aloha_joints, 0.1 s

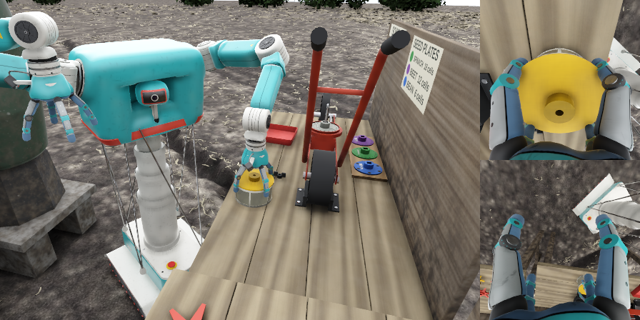R joints 91 99 -59 129 119 -98 -35, 318 -347 1017, 1 0 -100, 0 100 0, 126, tips 0 -73 123, 72 0 123, 0 72 123, -72 0 123. L joints 102 33 -110 82 -71 58 -39, 510 107 770, 1 -1 -100, -18 -98 1, 115, tips 0 66 124, 66 0 124, 0 -62 123, -61 0 124. Torso joints 342. Base. Camera 1101 -482 1302, -66 59 -47, 66 75 1
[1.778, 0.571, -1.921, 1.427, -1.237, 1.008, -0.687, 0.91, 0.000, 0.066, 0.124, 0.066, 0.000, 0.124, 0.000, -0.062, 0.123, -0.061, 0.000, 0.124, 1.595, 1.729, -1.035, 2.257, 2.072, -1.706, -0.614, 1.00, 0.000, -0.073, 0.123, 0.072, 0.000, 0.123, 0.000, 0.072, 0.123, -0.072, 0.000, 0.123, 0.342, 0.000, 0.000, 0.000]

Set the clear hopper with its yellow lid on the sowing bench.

[1.780, 0.572, -1.920, 1.430, -1.237, 1.010, -0.687, 0.92, 0.000, 0.067, 0.123, 0.068, 0.000, 0.124, 0.000, -0.064, 0.123, -0.063, 0.000, 0.123, 1.595, 1.729, -1.035, 2.256, 2.072, -1.707, -0.614, 1.00, 0.000, -0.073, 0.123, 0.072, 0.000, 0.123, 0.000, 0.072, 0.123, -0.072, 0.000, 0.123, 0.342, 0.000, 0.000, 0.000]
